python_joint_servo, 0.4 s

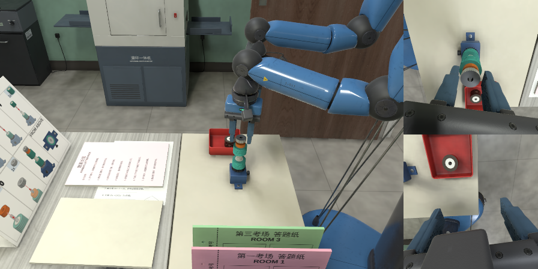R joints -22 12 87 0 -98 -2, 482 -57 171, 0 0 -100, 41 -91 0, 94. L joints -9 6 93 0 -98 -75, 467 153 159, 0 0 -100, 100 9 0, 38. Torso joints 816. Base. Camera 343 928 746, 24 -77 -60, -95 -30 0
right.servo_j([-0.378, 0.209, 1.514, -0.001, -1.719, -0.043])
right.gripper.move(0.094)
left.servo_j([-0.163, 0.099, 1.618, -0.002, -1.717, -1.315])
left.gripper.move(0.038)
torso.move(0.816)
base.move(0.000, 0.000, 0.000)

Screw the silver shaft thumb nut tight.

left.servo_j([-0.162, 0.101, 1.616, -0.001, -1.720, -0.423])
